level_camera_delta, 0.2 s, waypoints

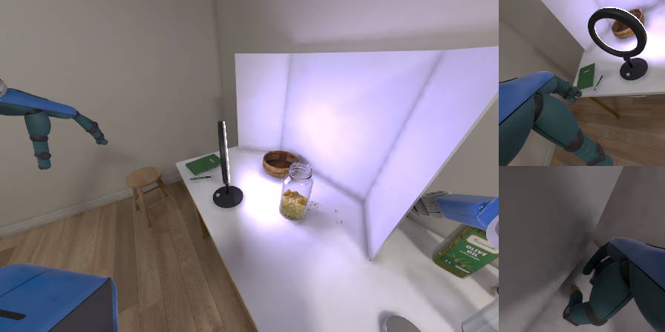R 542 558 488, -36 93 11, 33 2 94, 18, tips 17 24 106, 17 71 108, 7 44 74. L -395 178 337, 0 100 0, -26 0 -97, 96, tips 15 12 123, 21 -106 124, 4 -106 125. Base. Camera 1343, 0 55 84, 100 0 0

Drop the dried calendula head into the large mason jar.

R501517502500501500499t500499500i499499501m500500500 L500500500500500500500 B500500500
